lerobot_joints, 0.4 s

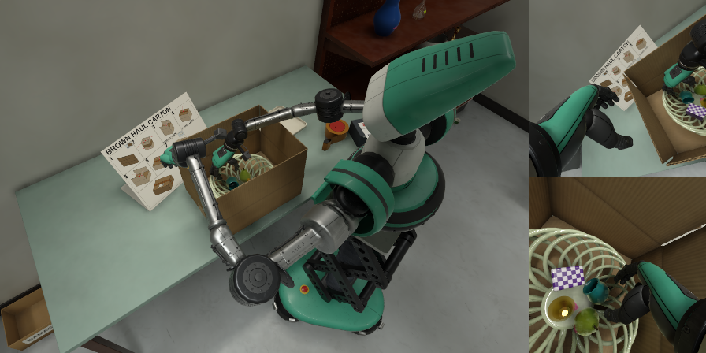R joints 76 -9 -91 45 79 -53 -10, 530 159 95, -4 -19 -98, 45 87 -19, 59, tips 15 9 125, 24 82 126, 6 84 125, -10 40 65, -21 38 58. L joints 105 86 -86 111 86 -69 17, 470 365 359, 1 0 -100, -99 17 -1, 75, tips 15 -1 125, 21 -92 125, 4 -91 126, -13 -93 121, -27 -94 107. Torso joints 331. Base. Camera -81 662 1104, 38 -46 -80, -77 -64 1
{"right_j1.pos": 76.3, "right_j2.pos": -8.8, "right_j3.pos": -91.2, "right_j4.pos": 44.5, "right_j5.pos": 79.2, "right_j6.pos": -53.4, "right_j7.pos": -10.0, "right_grip.pos": 61, "right_thumb_x.pos": 15.0, "right_thumb_y.pos": 9.5, "right_thumb_z.pos": 124.6, "right_index_x.pos": 23.6, "right_index_y.pos": 82.5, "right_index_z.pos": 125.7, "right_middle_x.pos": 6.0, "right_middle_y.pos": 84.4, "right_middle_z.pos": 124.9, "right_ring_x.pos": -9.9, "right_ring_y.pos": 39.9, "right_ring_z.pos": 64.9, "right_little_x.pos": -20.8, "right_little_y.pos": 37.8, "right_little_z.pos": 57.8, "left_j1.pos": 105.0, "left_j2.pos": 86.0, "left_j3.pos": -86.0, "left_j4.pos": 111.3, "left_j5.pos": 86.1, "left_j6.pos": -68.8, "left_j7.pos": 16.9, "left_grip.pos": 79, "left_thumb_x.pos": 15.0, "left_thumb_y.pos": -1.4, "left_thumb_z.pos": 124.5, "left_index_x.pos": 21.3, "left_index_y.pos": -92.2, "left_index_z.pos": 125.1, "left_middle_x.pos": 4.1, "left_middle_y.pos": -91.5, "left_middle_z.pos": 125.6, "left_ring_x.pos": -12.9, "left_ring_y.pos": -92.8, "left_ring_z.pos": 121.3, "left_little_x.pos": -27.1, "left_little_y.pos": -93.6, "left_little_z.pos": 107.3, "t1.pos": 330.6, "forward.pos": 0.0, "left.pos": 0.0, "turn_left.pos": 0.0}

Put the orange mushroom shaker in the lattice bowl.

{"right_j1.pos": 87.4, "right_j2.pos": -3.4, "right_j3.pos": -87.4, "right_j4.pos": 56.2, "right_j5.pos": 83.2, "right_j6.pos": -63.5, "right_j7.pos": -4.1, "right_grip.pos": 59, "right_thumb_x.pos": 15.0, "right_thumb_y.pos": 11.4, "right_thumb_z.pos": 124.6, "right_index_x.pos": 23.6, "right_index_y.pos": 82.7, "right_index_z.pos": 125.7, "right_middle_x.pos": 6.5, "right_middle_y.pos": 82.6, "right_middle_z.pos": 125.7, "right_ring_x.pos": -9.9, "right_ring_y.pos": 39.9, "right_ring_z.pos": 66.0, "right_little_x.pos": -21.2, "right_little_y.pos": 39.2, "right_little_z.pos": 59.6, "left_j1.pos": 104.9, "left_j2.pos": 86.1, "left_j3.pos": -86.1, "left_j4.pos": 111.3, "left_j5.pos": 86.0, "left_j6.pos": -68.7, "left_j7.pos": 16.9, "left_grip.pos": 79, "left_thumb_x.pos": 15.0, "left_thumb_y.pos": -1.5, "left_thumb_z.pos": 124.5, "left_index_x.pos": 21.3, "left_index_y.pos": -92.4, "left_index_z.pos": 125.1, "left_middle_x.pos": 4.1, "left_middle_y.pos": -91.7, "left_middle_z.pos": 125.7, "left_ring_x.pos": -12.9, "left_ring_y.pos": -93.0, "left_ring_z.pos": 121.3, "left_little_x.pos": -27.2, "left_little_y.pos": -93.7, "left_little_z.pos": 107.2, "t1.pos": 331.1, "forward.pos": 0.1, "left.pos": -0.1, "turn_left.pos": 0.0}
